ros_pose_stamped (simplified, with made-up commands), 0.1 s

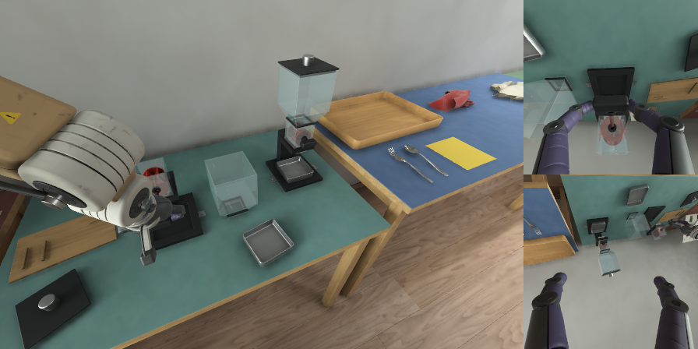R 338 -440 441, 69 56 -46, -47 83 30, 126, tips 0 -74 146, 0 74 147. L 419 201 187, 48 16 -86, -34 94 -1, 46, tips 0 31 146, 0 -31 146. Base. Camera 108 -7 589, 75 -4 -66, -6 -100 0
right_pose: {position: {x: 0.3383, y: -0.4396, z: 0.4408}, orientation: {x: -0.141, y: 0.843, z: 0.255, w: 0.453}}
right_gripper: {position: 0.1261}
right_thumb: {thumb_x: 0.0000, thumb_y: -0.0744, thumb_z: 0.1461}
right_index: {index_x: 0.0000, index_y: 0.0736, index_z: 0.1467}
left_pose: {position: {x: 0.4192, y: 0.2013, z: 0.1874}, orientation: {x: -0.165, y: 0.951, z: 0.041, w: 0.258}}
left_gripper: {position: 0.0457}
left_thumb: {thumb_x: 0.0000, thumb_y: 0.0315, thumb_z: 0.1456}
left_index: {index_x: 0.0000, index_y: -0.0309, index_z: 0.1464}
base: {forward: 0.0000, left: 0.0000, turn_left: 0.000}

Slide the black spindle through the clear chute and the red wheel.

right_pose: {position: {x: 0.3384, y: -0.4393, z: 0.4408}, orientation: {x: -0.141, y: 0.843, z: 0.255, w: 0.453}}
left_pose: {position: {x: 0.4275, y: 0.2043, z: 0.1874}, orientation: {x: -0.164, y: 0.949, z: 0.043, w: 0.264}}
left_gripper: {position: 0.0310}
left_thumb: {thumb_x: 0.0000, thumb_y: 0.0119, thumb_z: 0.1399}
left_index: {index_x: 0.0000, index_y: -0.0008, index_z: 0.1364}
base: {forward: 0.0003, left: -0.0001, turn_left: 0.000}
